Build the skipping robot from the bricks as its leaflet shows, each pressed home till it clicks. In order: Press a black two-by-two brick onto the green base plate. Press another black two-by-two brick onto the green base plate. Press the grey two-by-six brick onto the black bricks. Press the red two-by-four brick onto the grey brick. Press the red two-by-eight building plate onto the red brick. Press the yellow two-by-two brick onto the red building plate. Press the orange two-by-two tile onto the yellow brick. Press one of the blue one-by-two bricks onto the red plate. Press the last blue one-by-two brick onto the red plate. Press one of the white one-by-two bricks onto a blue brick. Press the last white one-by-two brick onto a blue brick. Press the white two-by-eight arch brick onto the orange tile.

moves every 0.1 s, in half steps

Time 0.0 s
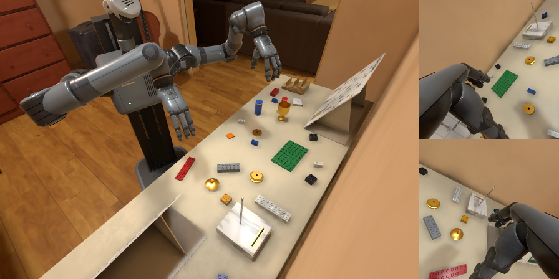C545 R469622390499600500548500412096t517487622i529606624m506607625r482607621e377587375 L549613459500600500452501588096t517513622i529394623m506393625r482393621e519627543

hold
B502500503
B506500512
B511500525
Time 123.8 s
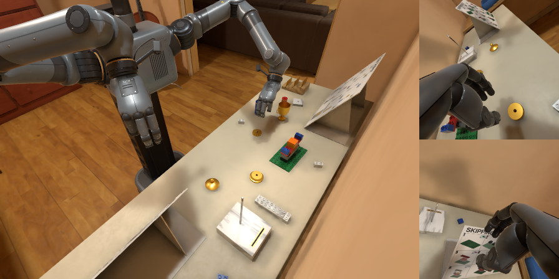C545 R459588344500600500534500406044t517517623i526577624m506577625r487540566e361549363 L551657448499600495544505590031t517477623i526429624m506429624r487460566e525567536

L425534563502482502500
R500500500 L428536559502482500500
L438540552500484500500
L452538540500486500500
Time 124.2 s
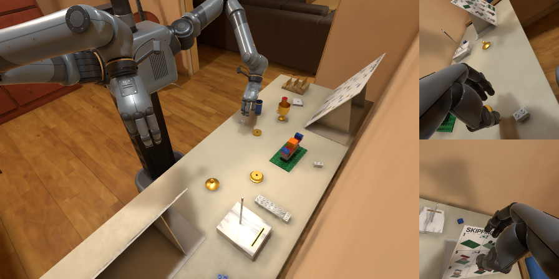C545 R459588344500600500534500406044t517517623i526577624m506577625r487540566e361549363 L536665460499600496531504595031t517477623i526429624m506429624r487460566e515563547

L473536525
L489530509500498502500
L496518502
L498506500500500500500
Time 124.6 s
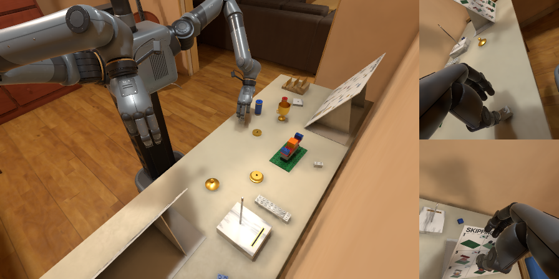C545 R459588344500600500534500406044t517517623i526577624m506577625r487540566e361549363 L532671464499600496528504596031t517477623i526429624m506429624r487460566e515564547

hold
hold
L502516502
L504536503
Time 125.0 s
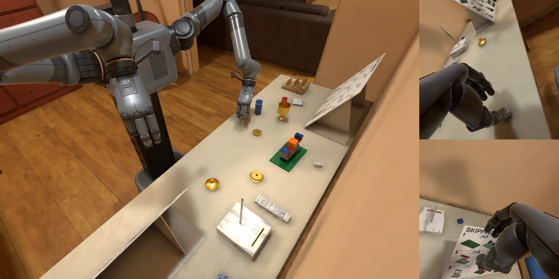C545 R458588344500600500534500406044t517517623i526577624m506577625r487540566e361549363 L532671464499600496528504596031t517477623i526429624m506429624r487460566e516564547

L504544502
L502542502
L500534502
L498524500
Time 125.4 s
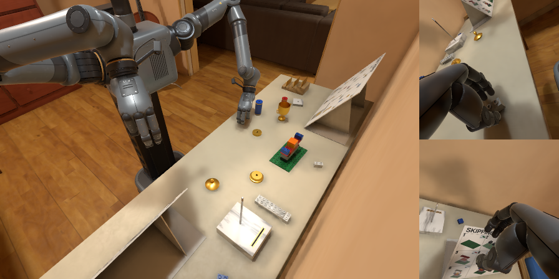C545 R459588344500600500534500406044t517517623i526577624m506577625r487540566e361549363 L532681464499600496528504596031t517477623i526429624m506429624r487460566e520568543

L498512500
hold
hold
hold
L500498500500502500500t500495500i500504500m500505500
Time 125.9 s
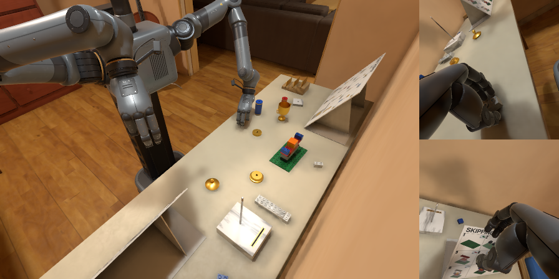C545 R459588344500600500534500406044t517517623i526577624m506577625r487540566e361549363 L532683464499600496528504596031t517477623i526430624m506429624r487460566e521569543

hold
L500500500i500504500m500505500
Lt500497500i500504500m500505500
Lt500497500i500504500m500505500
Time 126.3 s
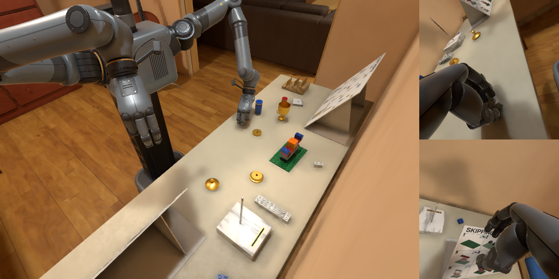C545 R459588344500600500534500406044t517517623i526577624m506577625r487540566e361549363 L532683464499600496529504596019t517471623i525435624m506436624r487460566e521569542

Lt500497500i500504500m500505500
Lt500496500i500504500m500505500
Lt500496500i500504500m500505500
Lt500501500i500504500m500500499
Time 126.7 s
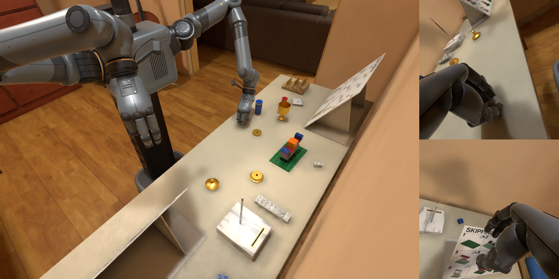C545 R459588344500600500534500406044t517517623i526577624m506577625r487540566e361549363 L532683464499600496529504596013t517469624i525439625m506441625r487460566e521569542

Lt501493498i500503499m500503498
Lt502478492i499509496m500510495r500500498
Lt504465485i499514494m500516493r500500497
Lt505464483i499517493m500517492r500500497
